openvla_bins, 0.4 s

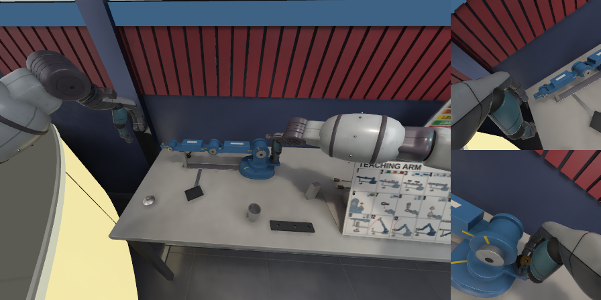R 261 24 789, -1 76 65, 17 -64 75, 21, tips 20 38 153, 30 80 154, 6 79 154. L -350 -70 575, 1 78 63, -5 63 -77, 59, tips 22 -18 153, 30 -97 155, 6 -97 155. Base. Head 3 39. Camera 1481, 0 -78 -63

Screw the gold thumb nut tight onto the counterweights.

128 128 128 128 149 147 43 126 118 130 128 135 130 128 130 129 128 128 128 128 128 128 125 128 128 128 128 128 128 128 128 128 128 128 128 128 128
